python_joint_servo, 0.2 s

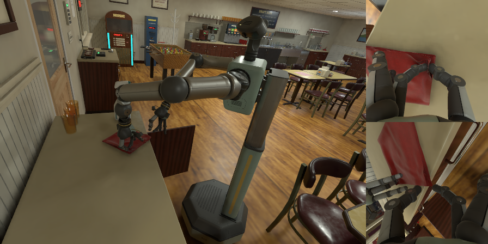R joints 93 -8 -114 85 -29 -8 -70, 476 288 946, 16 59 -79, -23 -75 -62, 22, tips 0 -21 145, 23 102 129, 0 19 147, -23 103 129. L joints 107 66 -127 87 -68 12 17, 499 491 929, -1 -8 -100, 5 100 -8, 0, tips 0 11 143, 23 -89 140, 0 -5 144, -23 -77 145. Torso joints 790. Camera -28 1111 1562, 31 -81 -49, -90 -41 11
right.servo_j([1.615, -0.145, -1.996, 1.488, -0.513, -0.148, -1.229])
right.gripper.move(0.022)
right.move_thumb(0.000, -0.021, 0.145)
right.move_index(0.023, 0.102, 0.129)
right.move_middle(0.000, 0.019, 0.147)
right.move_ring(-0.023, 0.103, 0.129)
left.servo_j([1.875, 1.158, -2.220, 1.520, -1.191, 0.211, 0.300])
left.gripper.move(0.000)
left.move_thumb(0.000, 0.011, 0.143)
left.move_index(0.023, -0.089, 0.140)
left.move_middle(0.000, -0.005, 0.144)
left.move_ring(-0.023, -0.077, 0.145)
torso.move(0.790)

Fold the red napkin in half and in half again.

right.servo_j([1.628, -0.118, -1.990, 1.529, -0.519, -0.155, -1.223])
right.move_index(0.023, 0.102, 0.130)
right.move_middle(0.000, 0.020, 0.147)
right.move_ring(-0.023, 0.102, 0.130)
left.servo_j([1.875, 1.158, -2.220, 1.519, -1.190, 0.212, 0.298])
left.move_thumb(0.000, -0.012, 0.130)
left.move_middle(0.000, 0.028, 0.120)
left.move_ring(-0.023, -0.078, 0.145)
